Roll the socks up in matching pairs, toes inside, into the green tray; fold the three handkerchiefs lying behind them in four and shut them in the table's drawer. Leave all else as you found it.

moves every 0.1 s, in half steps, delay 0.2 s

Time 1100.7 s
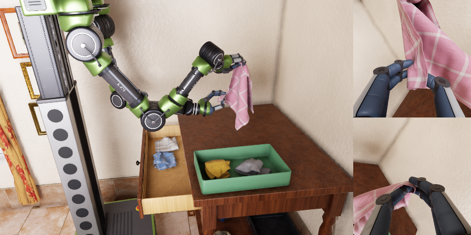C526 R568579546582513556544423453000t500495646i512502647m488505647e466617497 L551624559587471541549561438000t500500639i512494644m488493643e418630587

R497514504479478481500 L459490514481502517500
R497516504479478481500 L460492512482502515500
R495516503479478481500 L460490510482504515500t500484490
R495516503481480481500 L460490508482504515500
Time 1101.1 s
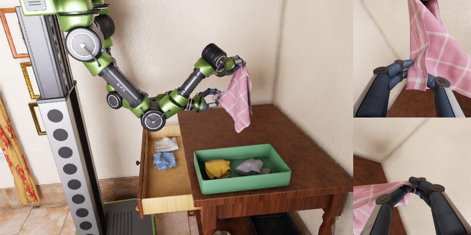C526 R567582547576511564540414467000t500495646i512502647m488505647e467617496 L545623561590484542543558431000t500500639i512494644m488494644e412631591

R495518503481480481500i500487493 L461488506482504515500
R495518505478478483500 L461490506483502518500
R495518505478478483500 L461490504483502518500
R495518505478480485500 L461490502483502518500
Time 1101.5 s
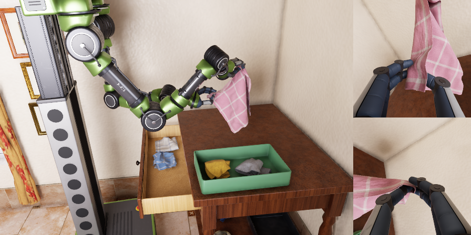C526 R567585547570511571534408481000t500495646i512502647m488505647e467616495 L539622563591496541536554424000t500500639i512494644m488494644e407632593

R495520505478482487500 L461492502482504515500
R493520505475482488500 L462492500482504515500
R493522507475482490500 L462492500482504515500
R493524507475482492500 L462494500481502517500
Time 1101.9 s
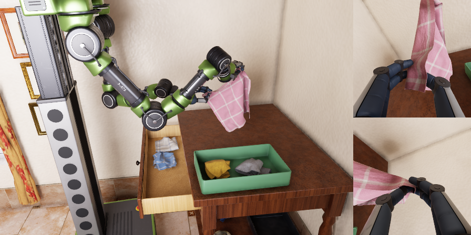C526 R566588548563514577527404496000t500495646i512502647m488505647e468616495 L533621563592508539530550419000t500499639i512494644m488494643e404632595

R493526507475484492500 L460496498481502517500
R493526507475484490500 L460498498481502517500
R491526509475484490500 L460498496482502515500
R491526509477482491500 L462498496482504515500
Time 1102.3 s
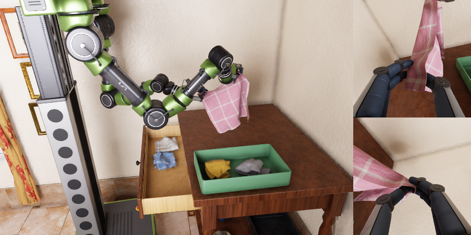C526 R565592549556522580523403511000t500495646i512502647m488505647e470615496 L528620563591520536525544414000t500499639i512494644m488494643e402632596

R491528509477482491500 L462500494482504515500
R491530509475482490500 L462500494481504517500i500518491
R490532511475484490500 L463500492483502518500
R488532510475484490500 L463500492483502518500t500484490
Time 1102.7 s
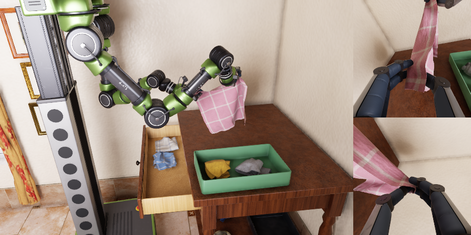C526 R564597551550529582516404525000t500495646i512502647m488505647e470614497 L522621562589531532519537409000t500499639i512494644m488494643e399632597

R488534510475484490500 L461500490483502518500i500518490m500517492
R487534508475482490500 L461500490481504517500
R487534508475482490500 L461500488481504517500
R487534508475482492500 L463500488481504517500t500483490
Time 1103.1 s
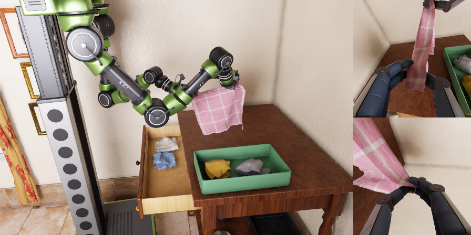C526 R563602552544538581508408538000t500495646i512502647m488505647e470614499 L516621561586542527515531406000t500499639i512494644m488495644e398632598

R487534508475482492500 L464500486482502515500
R487534508473480494500 L464500486482502515500m500517491
R485536508471478494500 L464500485481502517500i500519490
R485536508468476495500 L464500485481504517500t500483489
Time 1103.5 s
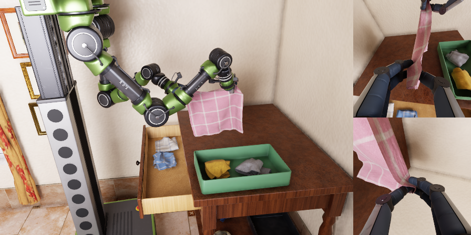C526 R561608553538547580500414551000t500495646i512502647m488505648e470614501 L511622559583552521511522403000t500499639i512494644m488494644e397632599

R485538508468476495500t500520489i500484492m500483492 L464500483481504517500
R485538506468478495500t500523487i500482490m500481490 L462502482484504516500
R485538506470478496500t500525484i500480488m500478488 L462502482484502516500
R485536504473480494500t500528482i500478487m500476487 L464502483486502514500
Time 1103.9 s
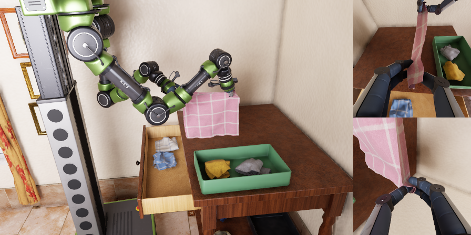C526 R558614555529559576490423563000t500495646i512501647m488505648e470614503 L506622556578561514507513401000t500499639i512494645m488494644e396632599

R487532504477482494500t500530479i500475485m500474485 L468502483486502514500m500518491
R491526503481486495500t500531478i500474484m500473484 L472502484488502512500
R496520501484490496500 L477500489491502509500
R498512502488494496500 L481500491
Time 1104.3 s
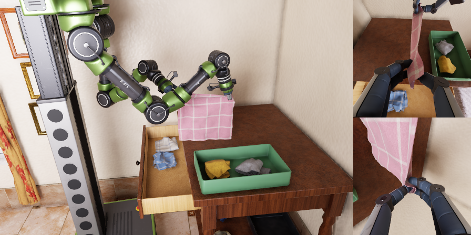C526 R556621555522568569481433572000t500495646i512501647m488505647e469614505 L501623553573568508506506400000t500499639i512494645m488494644e396632599

Lt500482489i500520488
hold
hold
R506498499 Lt500482488i500521488m500519490
